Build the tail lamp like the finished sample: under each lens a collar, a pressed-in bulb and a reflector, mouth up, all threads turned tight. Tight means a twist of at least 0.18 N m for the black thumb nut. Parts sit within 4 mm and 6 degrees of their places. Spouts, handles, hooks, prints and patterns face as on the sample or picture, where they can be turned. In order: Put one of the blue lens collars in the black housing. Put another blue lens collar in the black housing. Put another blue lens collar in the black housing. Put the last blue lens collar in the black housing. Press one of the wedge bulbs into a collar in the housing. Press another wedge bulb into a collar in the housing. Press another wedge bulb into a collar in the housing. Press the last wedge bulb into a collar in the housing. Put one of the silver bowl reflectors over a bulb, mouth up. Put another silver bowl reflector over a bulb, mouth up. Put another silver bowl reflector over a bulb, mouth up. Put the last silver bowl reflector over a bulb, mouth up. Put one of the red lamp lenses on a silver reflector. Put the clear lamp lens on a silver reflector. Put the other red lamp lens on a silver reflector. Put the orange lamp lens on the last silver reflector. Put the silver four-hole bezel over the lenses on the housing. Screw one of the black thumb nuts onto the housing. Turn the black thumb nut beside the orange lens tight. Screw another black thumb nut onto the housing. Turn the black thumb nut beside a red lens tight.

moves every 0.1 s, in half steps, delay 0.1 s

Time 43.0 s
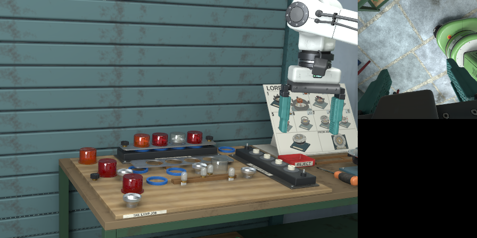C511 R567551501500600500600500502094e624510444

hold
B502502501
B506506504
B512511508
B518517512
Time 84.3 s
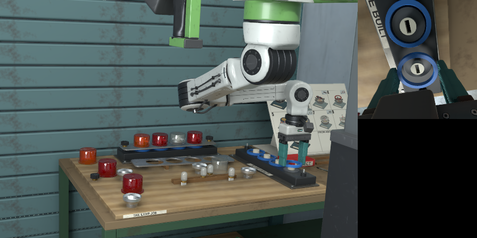C511 R596609642500600500592500540065e513556645

R500520500
R500514500
hold
R500502500
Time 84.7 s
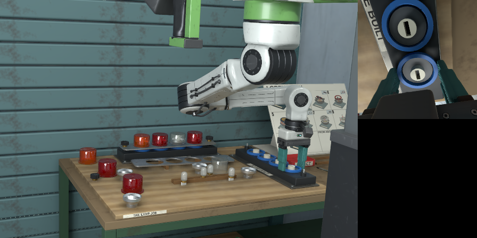C511 R596613642500600500592500540065e513558644

hold
hold
R500500500500500500512
hold
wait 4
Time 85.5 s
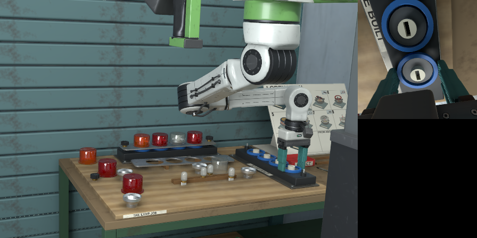C511 R596613642500600500592500540075e513558644

hold
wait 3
R500488500
R499474498500500500460
R488458495500508500460e490472506
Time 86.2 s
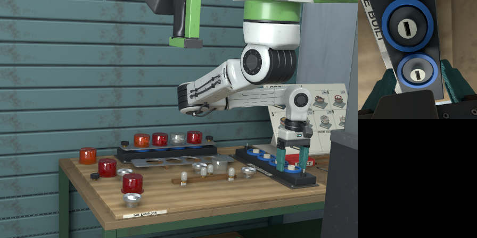C511 R596611642500600500592500540077e513557644

R469452490500516500460e473462500
R450464485500524500460e450466483
R436482479500532500468e436472466
R429494477500536500500
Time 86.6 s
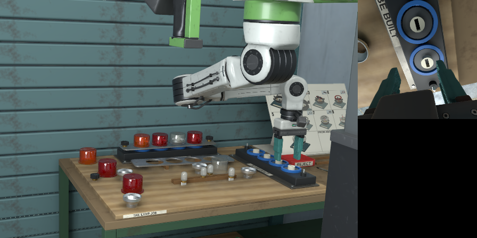C511 R586603639500600500597500524048e503550641

R429500477500536500500
R429500477498536501500
R431500479498536501500
R429500480500536500500e435462435
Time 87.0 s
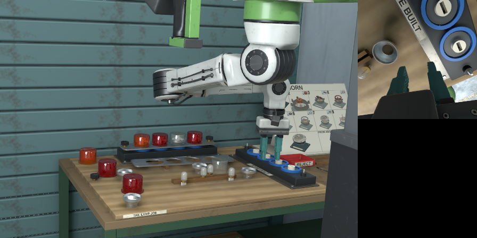C511 R573603634500600500600500500034e488545629

R429500477500536500500
R429500477500536500500
R431502479500538500500
R431500479501538502500
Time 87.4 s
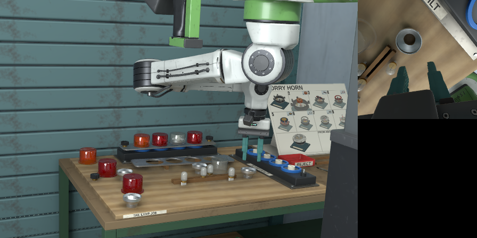C511 R557603630501600500596499473034e475536612

R429500477500536503500e453470408
R429500477498536501500e460496391
R431500479500536500500e468512379
R431500479500536500500e476504382
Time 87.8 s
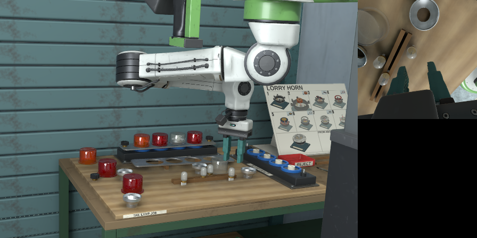C511 R542603625500600500586500448034e466534589

R428502478500536500500e486504382
R428502478500538500500e496512381
R429500477500538500500e504506390
R431500479500536503500e508506400
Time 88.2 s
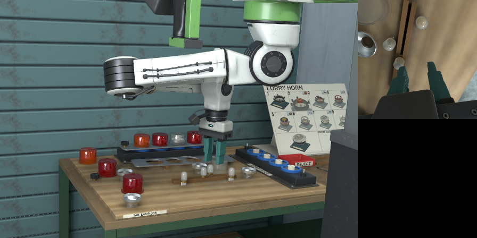C511 R527604621501600500569500427034e465535564

R431504479500536503500e510498409
R437506480500534500500e514496422
R444508482500530500500e514496434
R460512488500522500500
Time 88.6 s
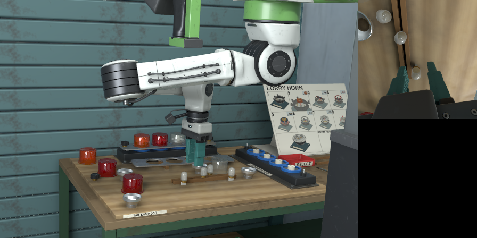C511 R513605616500600500548500412034e467535547

R475514493500512500500
R490510498500506500500
hold
hold
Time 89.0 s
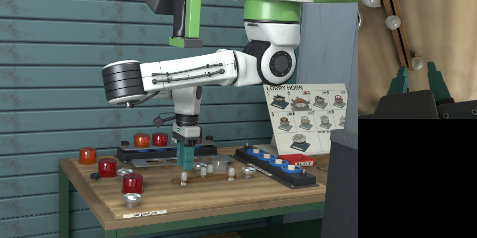C511 R508607615501600500541500409034e468534544

R502498499
R502500499
R500504500500496500500
R500512500500492500500
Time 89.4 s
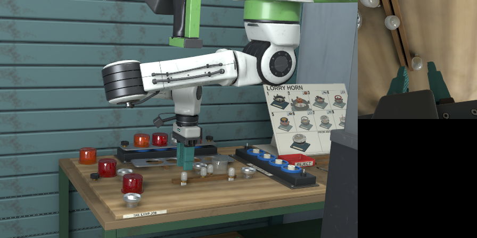C511 R508607615500600500541500409034e468535544

R501526502500490500500
R501538502500490500500
R501536502
R500526500
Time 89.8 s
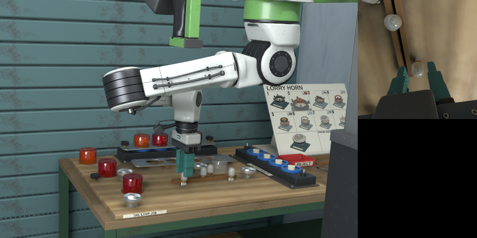C511 R508614615501600500547500412034e469540544

R500512500
hold
hold
R500500500500500500475
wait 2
R502498499
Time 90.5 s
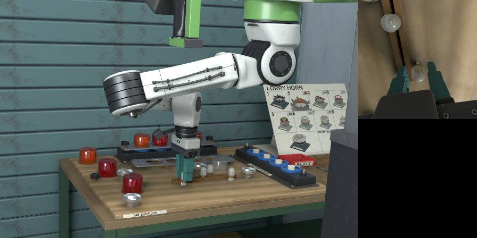C511 R508616615500600500547500412034e469541544

hold
hold
hold
hold
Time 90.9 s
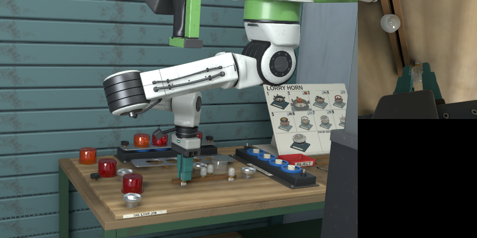C511 R508616615500600500547500412018e469541544

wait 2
R500488500
R501474502
R508450503500496500500
R522436507500488500500
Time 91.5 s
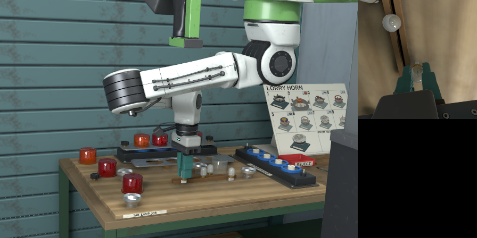C511 R509610615501600500548500412018e469538544

R543444513500478500500
R563462520498470501500
R572480522498466501500
R574492523500464500500
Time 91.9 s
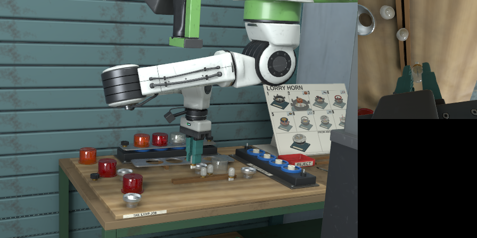C511 R519601618500600500562500422018e466540557

R574496523502464499500
R574498523500464500500
R575498522500464500500e512530607
R574498523500462500500e511508613
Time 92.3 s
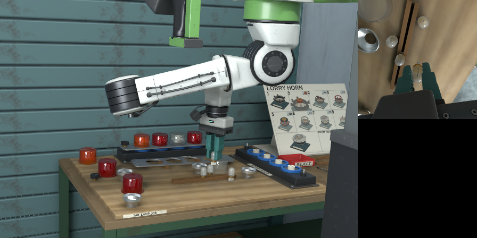C511 R537601624500600500582500443018e468549579

R572498522500462500500e522502616
R574498523502464499500e530496615
R574498523502464499500e537498611
R572498522499464498500e544490610
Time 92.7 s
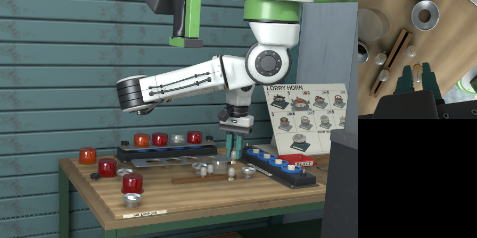C511 R550600628500600500593500464018e474548604

R572498522499464498500e552502601
R574498523500464500500e559516592
R574498523502464499500e565502589
R572496522502464499500e566494584
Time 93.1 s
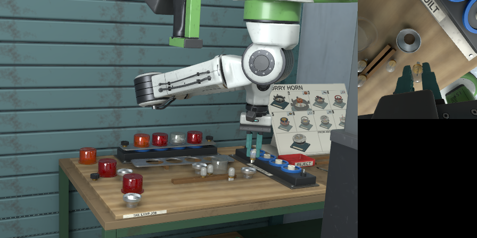C511 R566600633500600500600500490018e486549625

R572496522500464500500e569506575
R572498522500464500500e572500570
R572500522502464499500e568486565
R568500520502466499500e566494554
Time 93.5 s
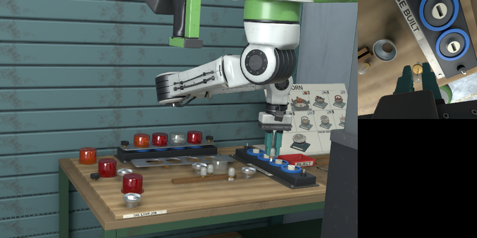C511 R584600638500600500598500520018e502548640

R561502518500470500500e560510541
R553508518500474500500e552516529
R537514512502482499500
R521516506502490499500
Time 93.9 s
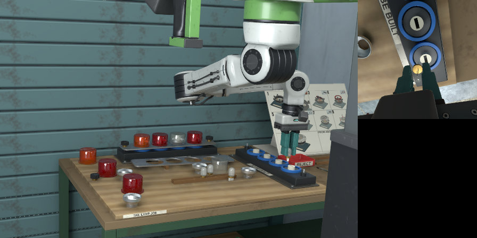C511 R595601642500600500592500538018e513550647

R508510501
R503502500500498500500
hold
hold
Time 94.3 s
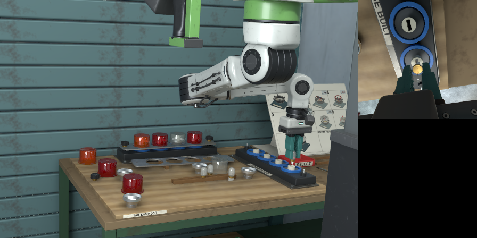C511 R596603642500600500591500541018e514551647

R500500500500496500500
R500500500500490500500
R500500500500480500500
R500500500500474500500
